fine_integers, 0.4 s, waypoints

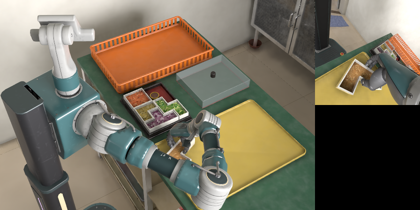R 365 -165 41, -1 0 -100, -19 98 0, 38, tips 15 21 124, 23 74 125, 6 74 125, -10 40 61, -21 39 55. Base. Camera -368 -899 1338, 46 53 -72, 74 -67 -2
36458,-16531,4111,2957,-31173,16,3813,1508,2087,12436,2322,7400,12528,551,7400,12499,-963,3989,6064,-2101,3927,5474,0,0,0

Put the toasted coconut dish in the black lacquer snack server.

36480,-16487,4560,2959,-31177,16,2314,1903,5782,11111,2147,5394,12035,516,5506,11815,-1008,4122,5659,-2117,4070,5206,-4,-11,0
